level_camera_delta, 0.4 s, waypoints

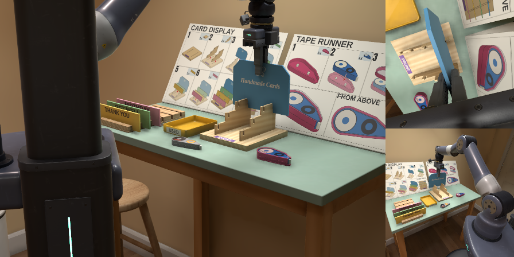R 192 329 1700, 0 100 -1, 69 0 73, 9. Base. Camera 514, 0 28 96, 100 1 0

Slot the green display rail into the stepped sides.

R499463500500500500513 B500500500
